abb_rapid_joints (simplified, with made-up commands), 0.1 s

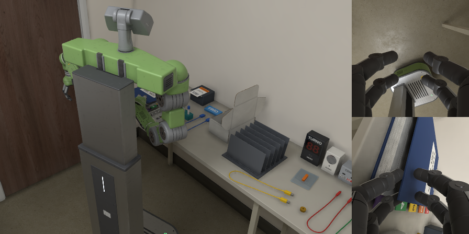R joints -61 -5 43 57 -28 -49 66, 481 293 58, 76 47 -44, 43 13 89, 12, tips 18 -15 147, 18 12 146, -18 13 146, -18 -15 147. L joints 70 -8 85 32 55 -142 139, 234 622 106, 0 0 -100, 90 -44 0, 33, tips 18 25 147, 18 -25 147, -18 -25 147, -18 25 147. Torso joints 671. Base. Camera -988 -900 1198, 70 45 -55, 55 -83 2
T_ROB_R: MoveAbsJ [-60.6,-4.9,42.8,57.1,-27.8,-48.6,65.6], v10, fine, tool0;
T_ROB_R: g_MoveTo 11.7;
T_ROB_R: Set_thumb [18.4,-15.5,146.6];
T_ROB_R: Set_index [18.4,12.2,146.2];
T_ROB_R: Set_middle [-18.4,13.4,145.9];
T_ROB_R: Set_ring [-18.4,-14.6,146.7];
T_ROB_L: MoveAbsJ [70.0,-7.5,85.1,32.4,55.2,-141.7,139.0], v10, fine, tool0;
T_ROB_L: g_MoveTo 33.4;
T_ROB_L: Set_thumb [18.4,24.8,146.9];
T_ROB_L: Set_index [18.4,-24.7,146.5];
T_ROB_L: Set_middle [-18.4,-24.7,146.5];
T_ROB_L: Set_ring [-18.4,24.7,146.5];
Set_torso [671.0];
Set_base [0.0,0.0,0.0];

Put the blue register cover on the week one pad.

T_ROB_R: MoveAbsJ [-61.1,-7.5,45.9,58.2,-22.1,-53.0,63.2], v150, fine, tool0;
T_ROB_R: g_MoveTo 13.8;
T_ROB_R: Set_thumb [18.4,-16.4,146.4];
T_ROB_R: Set_index [18.4,13.3,146.5];
T_ROB_R: Set_middle [-18.4,14.7,146.1];
T_ROB_R: Set_ring [-18.4,-14.8,146.6];
T_ROB_L: MoveAbsJ [70.1,-7.6,85.1,32.4,55.2,-141.7,139.0], v10, fine, tool0;
T_ROB_L: g_MoveTo 33.5;
T_ROB_L: Set_index [18.4,-25.0,146.6];
T_ROB_L: Set_middle [-18.4,-25.0,146.6];
T_ROB_L: Set_ring [-18.4,25.1,146.6];
